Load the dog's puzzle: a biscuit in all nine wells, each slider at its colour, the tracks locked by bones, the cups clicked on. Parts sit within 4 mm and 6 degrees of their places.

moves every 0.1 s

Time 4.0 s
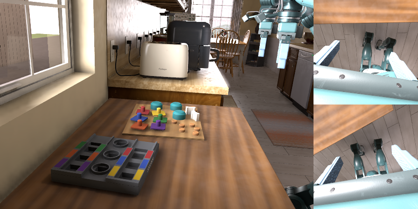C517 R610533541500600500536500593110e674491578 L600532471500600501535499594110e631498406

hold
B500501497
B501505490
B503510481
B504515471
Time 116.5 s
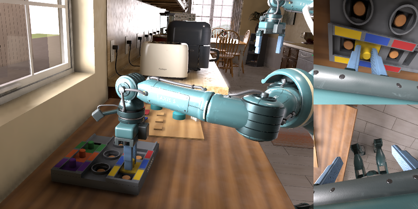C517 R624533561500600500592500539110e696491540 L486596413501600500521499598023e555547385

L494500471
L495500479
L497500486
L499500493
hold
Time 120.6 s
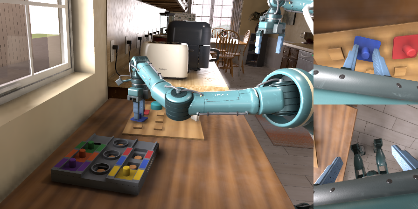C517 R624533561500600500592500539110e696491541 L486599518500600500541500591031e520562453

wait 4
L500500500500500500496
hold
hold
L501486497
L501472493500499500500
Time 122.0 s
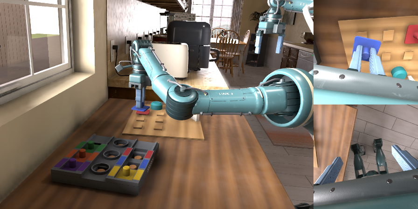C517 R624533561500600500592500539110e696491541 L488582502500600500536500593017e520556438

L506500445500496500500
L507500445500496500500
L507500446500496499500e523481449
L506500446500496499500e527484453
L506502446500495500500e529484458
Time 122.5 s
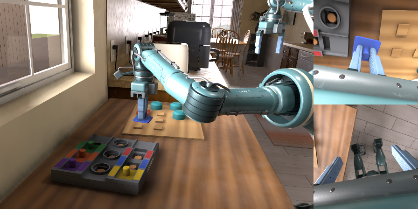C517 R624533561500600500592500539110e696491541 L491582472500600501528499596017e532546408

L506508449499495500500e531486462
L505516455500496500500e529489469
L503521470e521495479
L502522485500499500500e511500489
L501514495
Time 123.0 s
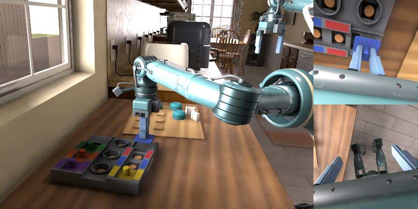C517 R624532561500600500592500539110e695491540 L494591449500600501522499598017e545542393

L500504498
hold
hold
L499505501499500500500
L498510501
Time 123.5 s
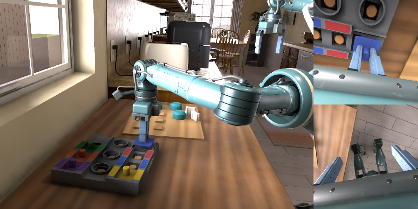C517 R624533561500600500592500539110e696491540 L494593449500600500521500598017e545542393

L498510500
L499508500500500500510
L500504500500500500506
hold
hold
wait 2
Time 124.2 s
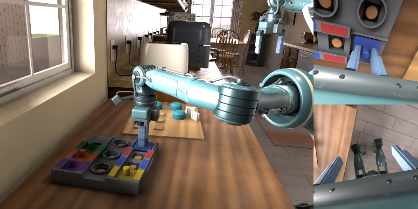C517 R624533561500600500592500539110e696491541 L494596449500600500521500598023e545542394

L498500493
L496500485
L495500475
L493500467
L492500463
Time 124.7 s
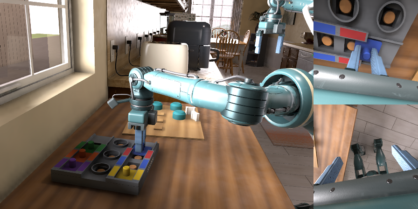C517 R624533561500600500592500539110e696491541 L491596439500600500521500598023e549541390

L492500462
L492500463
L493500467
L495500476
L497500484
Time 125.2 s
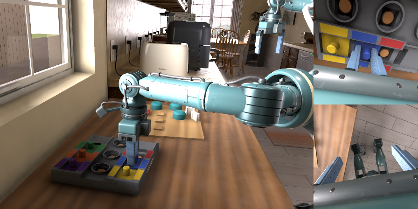C517 R624533561500600500592500539110e696491541 L487596421500600500521500598023e555540386

L499500492
hold
hold
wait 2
L500486504
L500473509500500500509
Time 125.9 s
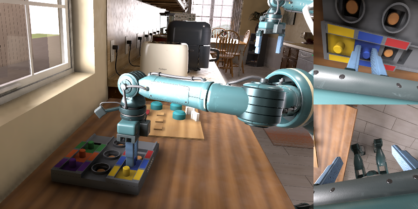C517 R624533561500600500592500539110e696491540 L487594419500600500521500598023e555539386

L500470523500499500500e489498508
L500475538500498500500
L500486548
L501495552500499500500
L501500554500498500500
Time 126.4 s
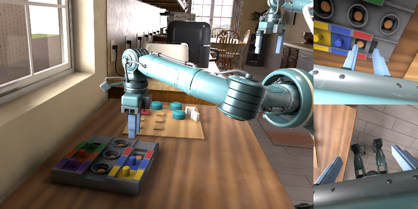C517 R624533561500600500592500539110e696491540 L487583440500600499519501598032e546539394

L501501554500498500500
L501500554500498500500
L501500555
L501501554501498500500
L501500554
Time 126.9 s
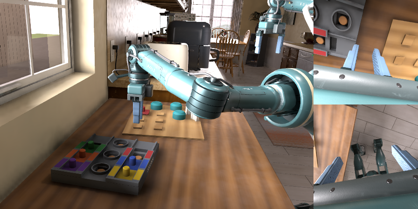C517 R624533561500600500592500539110e696491540 L488583470500600499515501599032e531545411

L500500554500499500500
L500501554500498500500
L501501554
L501500554501498500500e488515554
L501500554e493508553
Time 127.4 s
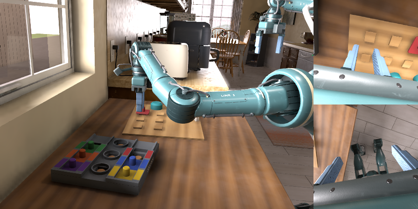C517 R624533561500600500592500539110e696491540 L488583500501600499512500599032e520558439

L501500554500499500500e497502553
L501501554500499500500e501498552
Re499500500 L501502554501498500500e504490549
L501508553e507489545
L500514548500498501500e510493543
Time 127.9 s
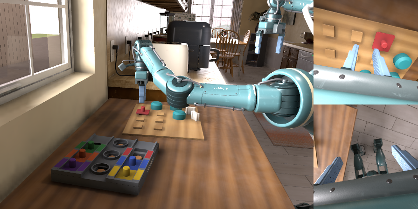C517 R624533561500600500592500539110e695491540 L489584530501600499509500600032e521555467

L500519535
L499520521501499500500
L499514509
hold
hold
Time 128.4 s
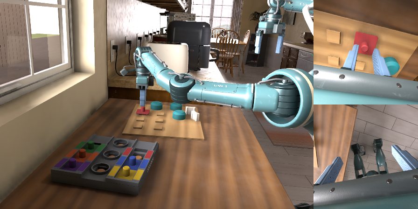C517 R624533561500600500592500539110e696491540 L489592540501600499507500600032e524556477

hold
L499508498
L499516498
L500517499
L501513500
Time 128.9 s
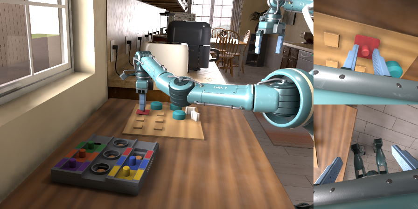C517 R624533561500600500592500539110e696491540 L489597540501600500508500600032e524558475

L500507500500500501500
hold
hold
L500500500500500500482
hold
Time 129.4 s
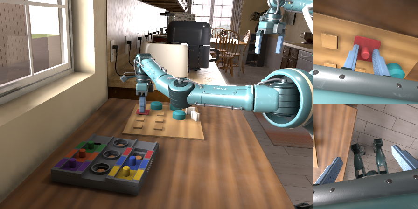C517 R624533561500600500592500539110e696491540 L489599540500600500508500600026e524559475

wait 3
L500500500500500500496
hold
hold
L500486497500501500500
L501472493
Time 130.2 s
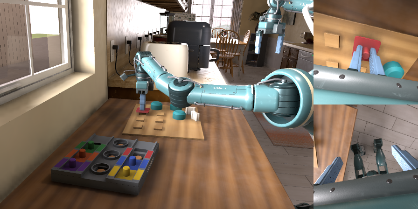C517 R624533561500600500592500539110e696491540 L489595539500600500508500600017e524559475

L501464483500501500500
L501465471
L502476459500502499500
L503489450
L503497446500502500500
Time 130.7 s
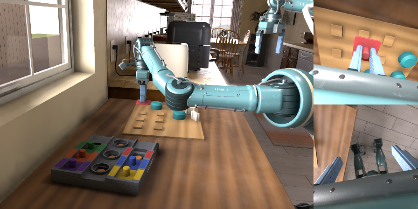C517 R624533561500600500592500539110e695491540 L490582519500600500511500599017e520556459

L504500446500502500500e498498443
L504500447499502499500e503494445
L503500447499502499500
L503501446500502500500
L503501446500502500500
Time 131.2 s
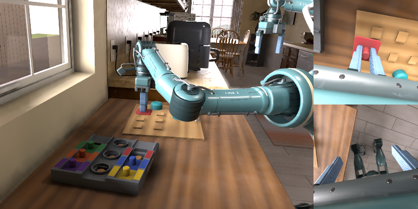C517 R624533561500600500592500539110e696491540 L492582492500600500515500599017e523553428

L503500447500502500500
L503499447500502499500
L503500447499502499500
L503502447499502500500e527493460
L503509451500502500500
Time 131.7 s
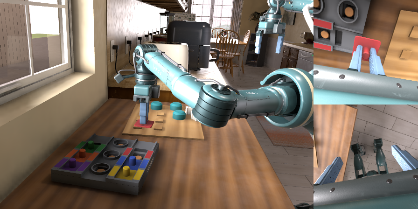C517 R624533561500600500592500539110e696491540 L493583460500600500519500598017e535547403

L503516456500502500500
L501521470
L500521486
L500514496
L500505499
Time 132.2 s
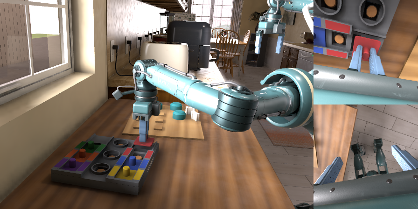C517 R624533561500600500592500539110e696491541 L494592449500600500520500598017e544545393

hold
hold
L499505500500501500500
L499509500
L499509500
L500507500500500500510
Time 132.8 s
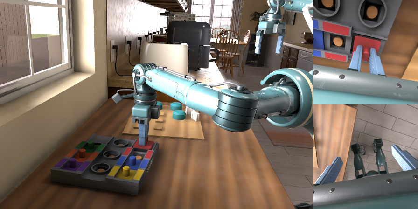C517 R624533561500600500592500539110e696491540 L494595449500600500521500598017e545545393

L500504500500500500506
hold
hold
hold
hold
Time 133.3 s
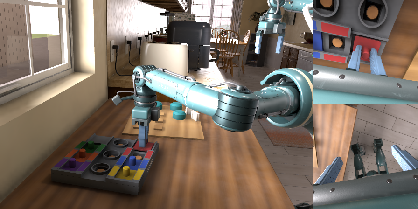C517 R624533561500600500592500539110e696491540 L494596449500600500521500598023e545545393

hold
hold
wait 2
L499500495
L497500488
L496500481
